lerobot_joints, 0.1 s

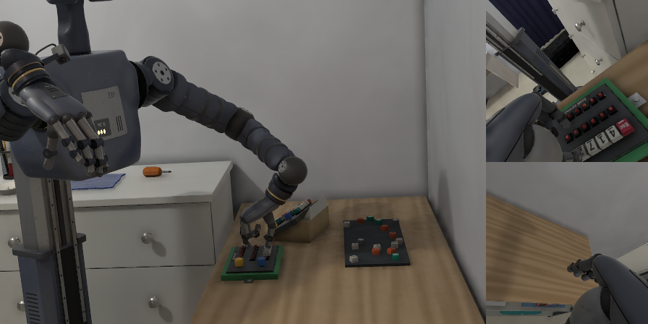R joints 36 100 -15 117 -87 71 -155, 436 -428 442, 0 0 -100, 100 0 0, 96, tips 15 -12 123, 21 106 124, 4 106 125, -13 107 122, -28 104 102. L joints 25 60 -51 103 88 -97 -121, 305 319 58, -1 4 -100, 91 42 1, 21, tips 15 -22 125, 15 -72 125, 6 -44 73, -10 -41 65, -21 -40 59. Torso joints 794. Base. Camera 1296 -1282 675, -53 83 -21, 85 52 -7
{"right_j1.pos": 36.2, "right_j2.pos": 100.5, "right_j3.pos": -14.9, "right_j4.pos": 117.0, "right_j5.pos": -87.5, "right_j6.pos": 71.4, "right_j7.pos": -154.7, "right_grip.pos": 100, "right_thumb_x.pos": 14.9, "right_thumb_y.pos": -12.0, "right_thumb_z.pos": 123.1, "right_index_x.pos": 21.1, "right_index_y.pos": 105.6, "right_index_z.pos": 124.2, "right_middle_x.pos": 3.9, "right_middle_y.pos": 106.3, "right_middle_z.pos": 125.3, "right_ring_x.pos": -12.6, "right_ring_y.pos": 106.7, "right_ring_z.pos": 121.6, "right_little_x.pos": -28.2, "right_little_y.pos": 104.4, "right_little_z.pos": 102.2, "left_j1.pos": 24.7, "left_j2.pos": 60.1, "left_j3.pos": -50.9, "left_j4.pos": 102.7, "left_j5.pos": 88.2, "left_j6.pos": -96.7, "left_j7.pos": -120.8, "left_grip.pos": 22, "left_thumb_x.pos": 15.0, "left_thumb_y.pos": -21.9, "left_thumb_z.pos": 124.5, "left_index_x.pos": 15.0, "left_index_y.pos": -71.7, "left_index_z.pos": 125.3, "left_middle_x.pos": 5.9, "left_middle_y.pos": -43.5, "left_middle_z.pos": 73.3, "left_ring_x.pos": -9.5, "left_ring_y.pos": -40.9, "left_ring_z.pos": 65.3, "left_little_x.pos": -21.2, "left_little_y.pos": -39.9, "left_little_z.pos": 58.5, "t1.pos": 793.7, "forward.pos": 0.0, "left.pos": 0.0, "turn_left.pos": 0.0}

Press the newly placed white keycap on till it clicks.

{"right_j1.pos": 36.1, "right_j2.pos": 100.3, "right_j3.pos": -14.7, "right_j4.pos": 117.0, "right_j5.pos": -87.6, "right_j6.pos": 71.6, "right_j7.pos": -154.6, "right_grip.pos": 100, "right_thumb_x.pos": 14.9, "right_thumb_y.pos": -12.0, "right_thumb_z.pos": 123.1, "right_index_x.pos": 21.1, "right_index_y.pos": 105.6, "right_index_z.pos": 124.3, "right_middle_x.pos": 3.9, "right_middle_y.pos": 106.3, "right_middle_z.pos": 125.3, "right_ring_x.pos": -12.6, "right_ring_y.pos": 106.7, "right_ring_z.pos": 121.6, "right_little_x.pos": -28.2, "right_little_y.pos": 104.3, "right_little_z.pos": 102.2, "left_j1.pos": 23.9, "left_j2.pos": 59.7, "left_j3.pos": -51.7, "left_j4.pos": 103.5, "left_j5.pos": 87.1, "left_j6.pos": -96.1, "left_j7.pos": -119.4, "left_grip.pos": 22, "left_thumb_x.pos": 15.2, "left_thumb_y.pos": -21.3, "left_thumb_z.pos": 124.3, "left_index_x.pos": 14.8, "left_index_y.pos": -71.5, "left_index_z.pos": 125.3, "left_middle_x.pos": 5.7, "left_middle_y.pos": -43.7, "left_middle_z.pos": 73.6, "left_ring_x.pos": -9.6, "left_ring_y.pos": -40.1, "left_ring_z.pos": 65.5, "left_little_x.pos": -21.2, "left_little_y.pos": -38.8, "left_little_z.pos": 59.5, "t1.pos": 793.7, "forward.pos": 0.0, "left.pos": 0.0, "turn_left.pos": 0.0}
